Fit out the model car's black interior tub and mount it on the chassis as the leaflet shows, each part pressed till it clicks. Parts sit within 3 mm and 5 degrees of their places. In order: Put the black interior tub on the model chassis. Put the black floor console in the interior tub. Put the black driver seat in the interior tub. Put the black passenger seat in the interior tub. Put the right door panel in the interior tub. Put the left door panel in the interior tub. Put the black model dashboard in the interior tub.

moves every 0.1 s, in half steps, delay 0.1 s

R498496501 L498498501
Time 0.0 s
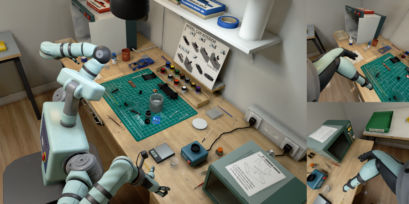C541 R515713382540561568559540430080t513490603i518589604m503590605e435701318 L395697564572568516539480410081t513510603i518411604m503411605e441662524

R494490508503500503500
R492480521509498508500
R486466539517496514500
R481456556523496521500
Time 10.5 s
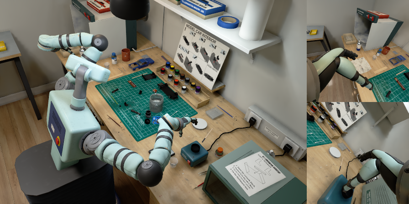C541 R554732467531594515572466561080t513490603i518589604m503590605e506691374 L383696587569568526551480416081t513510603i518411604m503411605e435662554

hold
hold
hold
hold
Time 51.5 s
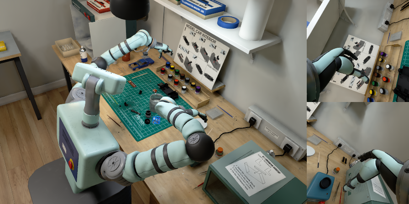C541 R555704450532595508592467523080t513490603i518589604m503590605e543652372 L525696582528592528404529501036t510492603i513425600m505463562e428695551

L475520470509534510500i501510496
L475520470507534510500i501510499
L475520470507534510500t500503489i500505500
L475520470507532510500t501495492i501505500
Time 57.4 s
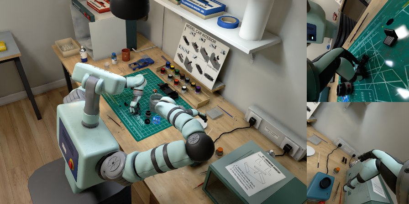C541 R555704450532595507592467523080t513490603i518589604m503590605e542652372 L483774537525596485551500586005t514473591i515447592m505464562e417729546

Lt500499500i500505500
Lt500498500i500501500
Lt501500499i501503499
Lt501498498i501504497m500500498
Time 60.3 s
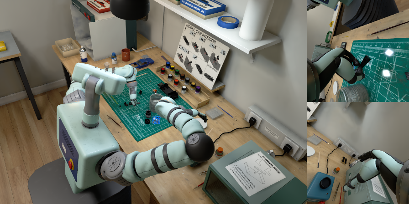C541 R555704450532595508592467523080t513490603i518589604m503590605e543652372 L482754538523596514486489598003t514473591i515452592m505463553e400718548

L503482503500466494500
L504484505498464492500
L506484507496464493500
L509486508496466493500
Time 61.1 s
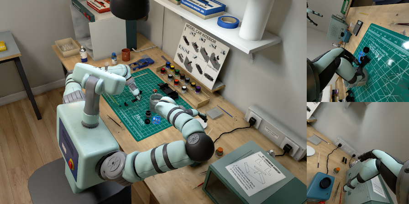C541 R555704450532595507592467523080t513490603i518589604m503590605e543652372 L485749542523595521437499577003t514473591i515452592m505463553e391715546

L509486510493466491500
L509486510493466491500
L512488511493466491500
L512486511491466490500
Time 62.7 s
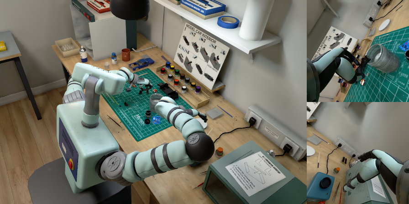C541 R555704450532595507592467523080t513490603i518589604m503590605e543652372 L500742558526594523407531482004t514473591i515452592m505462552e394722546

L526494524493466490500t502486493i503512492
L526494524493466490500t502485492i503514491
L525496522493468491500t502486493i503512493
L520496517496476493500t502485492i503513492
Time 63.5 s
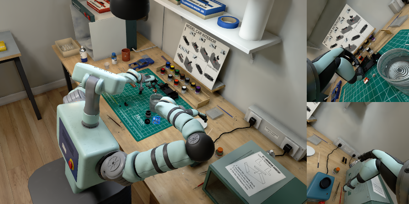C541 R555704450532595507592467523080t513490603i518589604m503590605e543652372 L509742566527593525423537448004t515473591i517452593m505462552e407731545

hold
hold
L499496498
R499494496 L499494498e506508500
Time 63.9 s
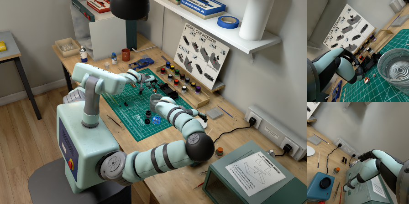C541 R555704450532595508592467523080t513490603i518589604m503590605e543652372 L509742566527593525424537447004t515473591i516452593m505462552e408732544

Re501510498 Le508512506
R498496499e501518498 L499494496e510514512
Re503524497 L499492498e511516516
R499494498e503530495 Le511518518
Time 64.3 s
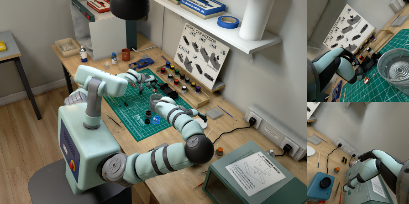C541 R555704450532595508592467523080t513490603i518589604m503590605e543654371 L509741566527593525423537447004t515473591i516452593m505462552e408734546

Re503532495 Le512518519
Re503532497 L499494496e512518519
R497496497e504530499 L499496496e511516518
R498498499e504526501 Le510514514
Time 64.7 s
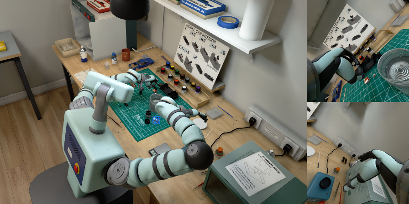C541 R555704450532595508592467523080t513490603i518589604m503590605e543660370 L509742566527593525424537447004t515473591i516452593m505462552e410738550

Re505520503 L498496499e509512510
Le507508504
hold
hold
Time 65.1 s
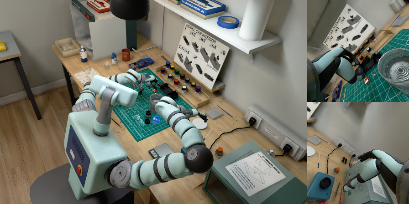C541 R555704450532595508592467523080t513490603i518589604m503590605e543664370 L509741567528593525424537447004t515473591i516452593m505462552e411740552

hold
hold
hold
L512500511
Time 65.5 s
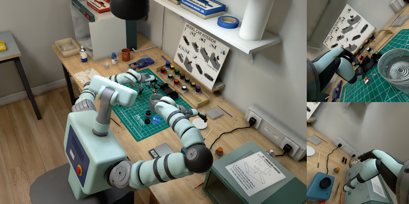C541 R555704450532595508592467523080t513490603i518589604m503590605e543664370 L509741566527593525424537447004t515473591i516452593m505462552e411740552

L527502528
L542510546502500499500
L553522562504500499500t502492496i501508495
L558534564t502490495i501509494
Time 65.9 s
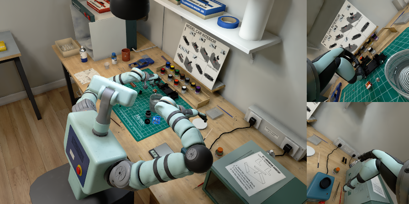C541 R555704450532594508592467523080t513490603i518589604m503590605e543664370 L516744575527593526423537447004t515473591i516452593m505462552e417741552

L558542563504498499500t502489494i502511493
L549544555501498510500t502487493
L542540546496496524500t502486493i503513492
L535534534494496531500t502484492i503514491
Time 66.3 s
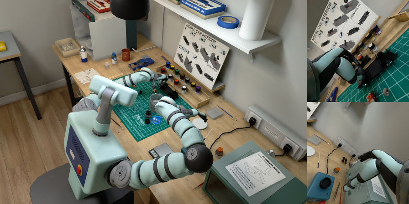C541 R555704450532594507592467523080t513490603i518589604m503590605e543664370 L528753588521594526422532447004t515473591i515452592m505462552e429744551

L528530525493496533500
L523526522493496533500t502484491
L520522519492496531500
L513516511494498523500
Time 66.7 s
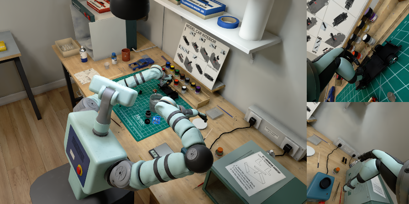C541 R555704450532594507592467523080t513490603i518589604m503590605e543664370 L533761594497598520418509443004t515473591i516452592m505462552e446739549

L508508506498498515500
L502502501500498508500t502486492i502513492
L501498498t501490495i501509495
Lt501492496i501507496
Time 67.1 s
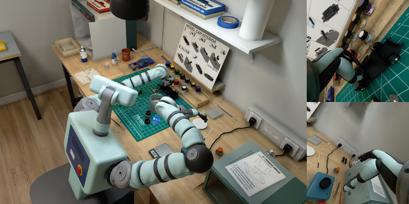C541 R555704450532595508592467523080t513490603i518589604m503590605e543664370 L535763596487597518419499442004t515473591i516452592m505462552e455735546

L498496499500500500500
hold
hold
hold
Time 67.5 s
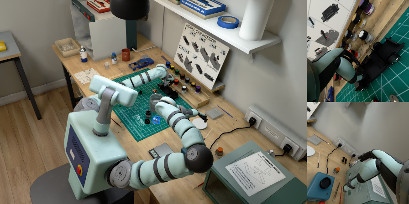C541 R555704450532595508592467523080t513490603i518589604m503590605e543664370 L535763596486597518419499442004t515473591i516452593m505462552e455735546

hold
hold
L497504497492502494500
L497512497485504490500
L498522499490504493500
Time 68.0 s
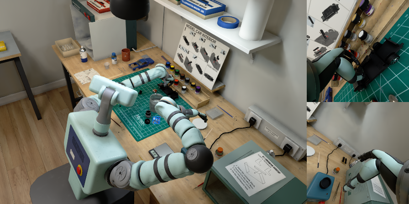C541 R555704450532595508592467523080t513490603i518589604m503590605e543664370 L535764596489598514418499443004t515473591i516452593m505462552e455735546

L498526499
L499520496
L499512496
L497508497
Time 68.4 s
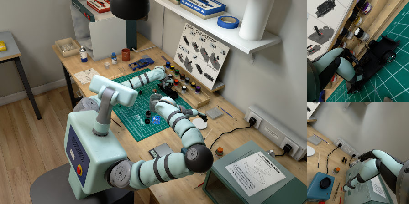C541 R555704450532595508592467523080t513490603i518589604m503590605e543664370 L535770596492599511417499444004t515473591i516452593m505462552e454738546

L497504497
hold
hold
R499498498 L498500499t501491495i501509495
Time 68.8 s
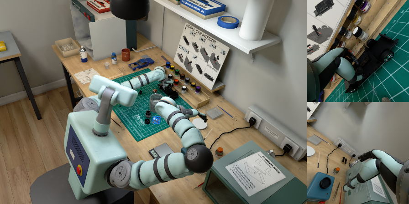C541 R555704450532595508592467523080t513490603i518589604m503590605e543664370 L535771596492599511417499444004t515473591i516452593m505462552e454738546

L498504499t501489494i501510494
L498510499t502488493i502511493
Lt502486493i502512493
Lt503485493i503513492
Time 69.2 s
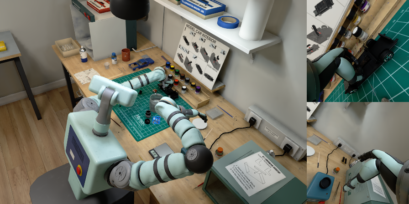C541 R555704449532594508592467523080t513490603i518589604m503590605e543664370 L535771596492599512417500444004t515473591i515452592m505462552e454739546

L498502499t502485492i502514491
L498498499498500501500i501514491
L498494499
L498490499
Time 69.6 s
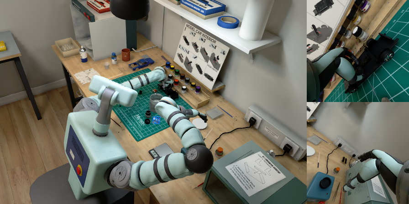C541 R555705450532595507592467523080t513490603i518589604m503590605e543664370 L535771596492599511417499444004t515473591i516452592m505462552e454739546

L499488496t502486493i502513492
L499488496t501491496i501509495
Lt501492496i501507496
L497494497
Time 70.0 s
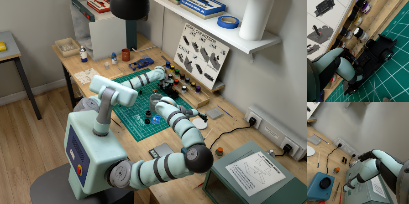C541 R555704450532595508592467523080t513490603i518589604m503590605e543664370 L535770596492599511417499444004t515473591i515452592m505462552e454738546

hold
hold
L498502499
L498506499t501494497i501506497
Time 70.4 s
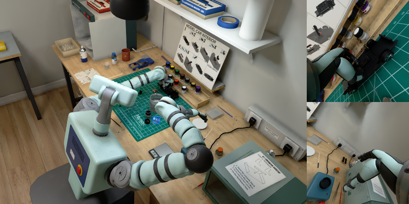C541 R555704450532595508592467523080t513490603i518589604m503590605e543664370 L535770596492599511417499444004t515473591i516452592m505462552e454738546

Lt500498499i500502499
L499498496t500501500i500499500
Lt500502500i500498500
Lt500503500i500497500
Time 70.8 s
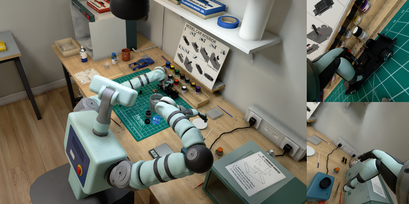C541 R555704450532595508592467523080t513490603i518589604m503590605e543664370 L535771596492599511417499444004t515473591i515452592m505462552e454738546

Lt499505500i499494500m500501502
Lt499502500m500502506
Lm500502506
Lt500499500m500501506
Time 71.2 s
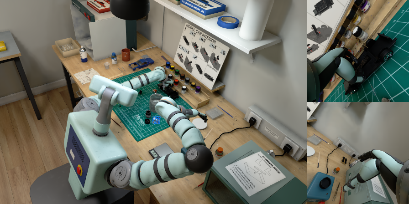C541 R555704450532595508592467523080t513490603i518589604m503590605e543664370 L535771596492599511417499444010t514477591i515446592m505463556e454739546

Lm500500505
L497494497
L497480497
L498464499
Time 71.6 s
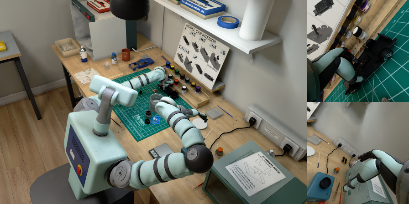C541 R555704450532595508592467523080t513490603i518589604m503590605e543664370 L535771596492599511417499444009t514476591i514445592m505464561e454739546

L498456499
L499458496
L499472496
hold
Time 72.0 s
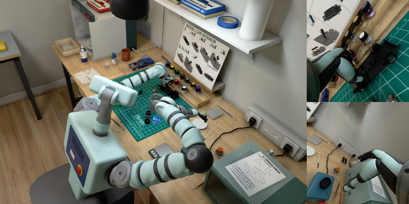C541 R555704450532595508592467523080t513490603i518589604m503590605e543664370 L535763596492599511417499444009t514476591i514445592m505464562e454735546

hold
hold
L499496496
L502496491 B500502500
L505496488 B500505500
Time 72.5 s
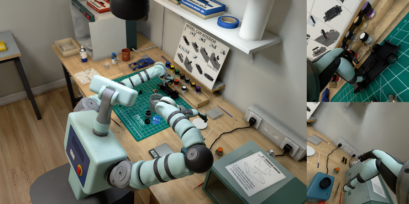C541 R555704450532595508592467523080t513490603i518589604m503590605e543664370 L535762596492599511417499444009t514476591i514445592m505464562e454735546

L504498486 B500508500
L506498484 B500510500
L509498481 B500512500
L512496476 B500513500
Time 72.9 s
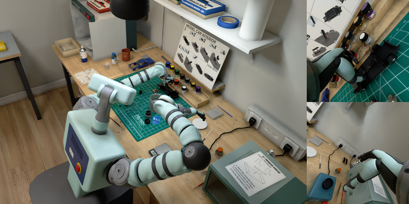C541 R553704453532595508592467523080t513490603i518589604m503590605e542664372 L535762595492599511417499444009t514476591i514445592m505464562e453735548

L513496473 B500514500
L515496473 B500515500
L515496473 B500515500
L512496476 B500514500
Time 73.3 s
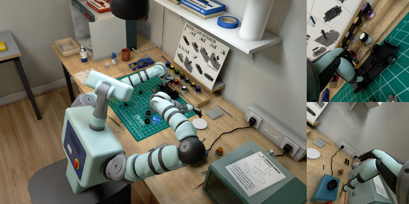C541 R550704458532595508592467523080t513490603i518589604m503590605e538664378 L535762595492599511417499444009t514476591i514445592m505464562e452736552

L512496476 B500513500
L512496478 B500512500
L509496481 B500510500
L506496486 B500508500
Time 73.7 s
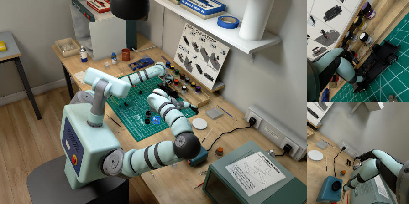C541 R547704463532595507592467523080t513490603i518589604m503590605e535664383 L535762596492599511417499444009t514476591i514445592m505464562e451737556

L503496489 B500505500
hold
hold
hold
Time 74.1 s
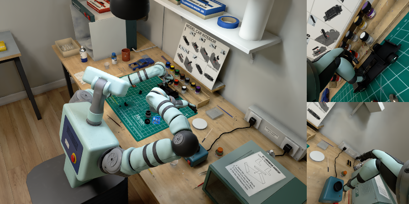C541 R546704465532595507592467523080t513490603i518589604m503590605e534664384 L535762596492599511417499444009t514476591i514445592m505464562e450737557

Lt500501501i500498502m500500502
Lt500508508i499490509m500499513
Lt500521514i500478513m499484533
Lt501528512i504473510m500458540
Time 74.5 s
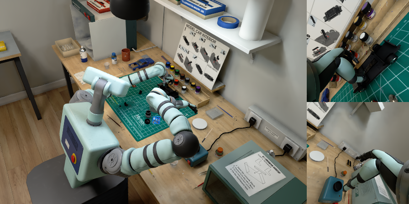C541 R546704464532595508592467523080t513490603i518589604m503590605e534664384 L535762596492599511417499444016t514480595i514439598m505464569e450737557

Lt500526505i504478503m501450529
Lt498515499i505488499m501462511
Lt498507498i503494499m501479501
hold
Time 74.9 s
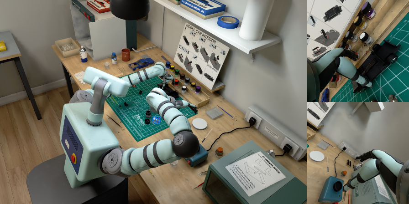C541 R546704464532595508592467523080t513490603i518589604m503590605e534664384 L535762596492599511417499444081t514508604i518413605m505416605e450737557

Li501499500
Lt500496501i501502501m500502500
L491490498503498495500t500488501i501506501m500509500
L482480497505496488500t500484501i500512501m500512500
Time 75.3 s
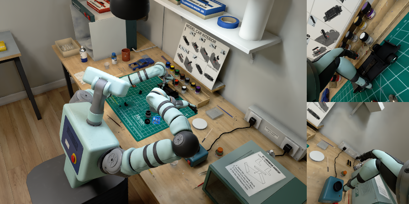C541 R546704464532595508592467523080t513490603i518589604m503590605e534664384 L535762596492599511417500444081t513508604i520412605m505412605e450737557

L470468496508494479500t500487500i500512500m500512500
L459462495511492472500t500488500i500510500m500512500
L451458495512490469500t500487500i500510500m500512500
L446456495511490468500t500485500i500511500m500512500
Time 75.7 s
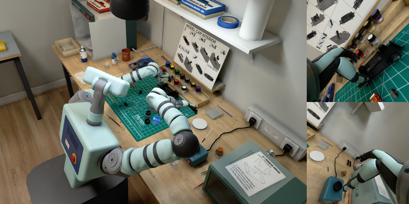C541 R546704464532595508592467523080t513490603i518589604m503590605e534664384 L528756595508598518422518440052t513491604i520426606m505427605e439741561

L436460494510486468500t500487500i500510500m500512500
L426464494506482471500t500490500i500511500m500512500
L411476494503478482500t500498500i500512500m500510500
L398488494496474493500t500497500i500506500m500505500
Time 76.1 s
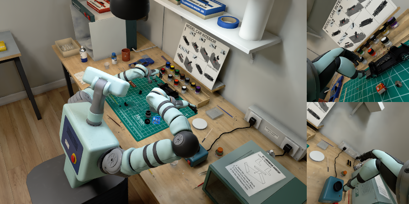C541 R546704464532595508592467523080t513490603i518589604m503590605e534664384 L514748595528592527436538434024t513477605i520439606m505441605e421746564

L403502497485474498500t500500499m500501500
L418512499476478503500t500492498i499504499m500504499
L435520500468484505500t500499500i500502500m500502500
L451524502464488504500t500494499i500505499m500504499
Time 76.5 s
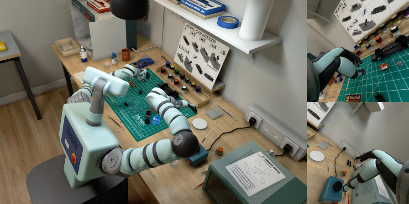C541 R546704464532595508592467523080t513490603i518589604m503590605e534664384 L495749594525595519449530419015t513473604i520446605m505446605e405747564

L457526502464492504500t500503501i501500500m500499500
L461526503464494504500t500502501m500499500
L465526502464494504500
L469524501464494504500i500499500
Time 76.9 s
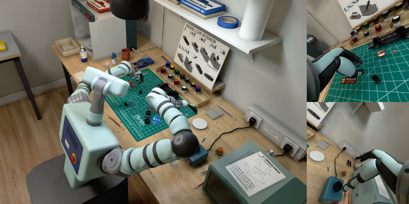C541 R546704464532595508592467523080t513490603i518589604m503590605e534664384 L486756594522597494453505412015t513474604i520447605m505447605e399746564

L475518501472496504500
L482512501482496503500
L489504499490498501500
L497498497
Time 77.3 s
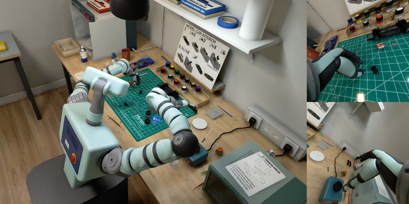C541 R546704464532595507592467523080t513490603i518589604m503590605e534664384 L481760594520595476456487411016t513475605i520446605m505446605e396745563

hold
hold
L510502491500502500500
L520510484500504500500
L529520477501504502500
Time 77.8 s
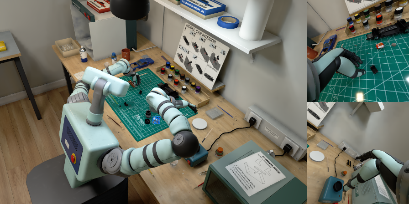C541 R546704464532595507592467523080t513490603i518589604m503590605e534664384 L482761593520595475456486412016t513475605i520446605m505446605e396746563

L531526477501504502500
L518526484500504500500
L505522494
L499516498
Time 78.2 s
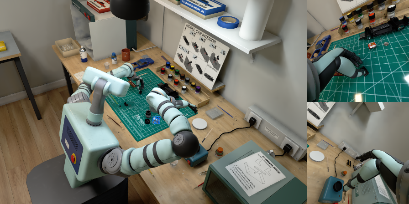C541 R546705464532595507592467523080t513490603i518589604m503590605e534664385 L487767589519595474453486413016t513475605i520446605m505446605e400749563

L499512496
L499506498
hold
hold
